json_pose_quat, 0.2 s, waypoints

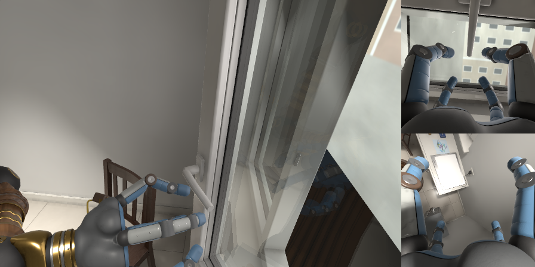R 494 -478 1649, 47 37 -80, 56 -83 -6, 195, tips 0 -110 179, 109 0 179, 0 109 179, -109 0 179. L 727 190 1467, 91 42 -3, -31 70 64, 84, tips 0 52 179, 52 0 179, 0 -52 179, -52 0 179. Camera 745 -100 1823, -2 86 -50, 100 7 7
{"right": {"position": [0.494, -0.478, 1.649], "rotation": [0.117, -0.911, -0.267, -0.292], "gripper": 0.195, "thumb": [0.000, -0.110, 0.179], "index": [0.109, 0.000, 0.179], "middle": [0.000, 0.109, 0.179], "ring": [-0.109, 0.000, 0.179]}, "left": {"position": [0.727, 0.190, 1.467], "rotation": [0.588, 0.093, 0.711, 0.375], "gripper": 0.084, "thumb": [0.000, 0.052, 0.179], "index": [0.052, 0.000, 0.179], "middle": [0.000, -0.052, 0.179], "ring": [-0.052, 0.000, 0.179]}}

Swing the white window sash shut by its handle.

{"right": {"rotation": [0.116, -0.911, -0.267, -0.293]}, "left": {"position": [0.727, 0.191, 1.465], "rotation": [0.583, 0.095, 0.714, 0.374], "gripper": 0.085}}
